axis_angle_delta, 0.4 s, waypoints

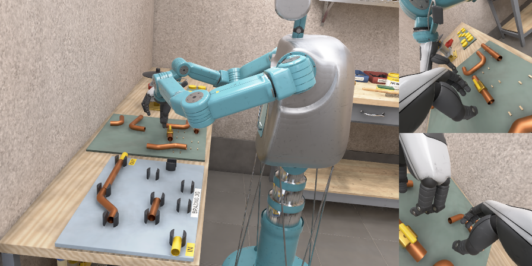R 599 -123 89, 0 1 -100, 90 44 0, 42, tips 15 18 125, 24 75 126, 6 75 126. L 528 -16 88, 0 1 -100, -31 95 1, 36, tips 15 -22 124, 23 -72 125, 6 -73 126. Base. Camera 138 1387 634, 16 -92 -37, -98 -20 8

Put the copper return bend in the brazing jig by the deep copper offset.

right position: 0.0 0.1 0.0; rotation: -1.00 -0.02 -0.03 0.2; gripper: 4.3; thumb: 0.0 0.0 0.0; index: 0.0 0.0 0.0; middle: 0.0 0.0 0.0
left position: 0.0 0.1 0.0; rotation: -0.80 -0.58 0.16 0.2; gripper: 3.6; thumb: 0.0 0.1 0.0; index: 0.0 0.0 0.0; middle: 0.0 0.0 0.0
base: -1.1 -5.0 -8.2
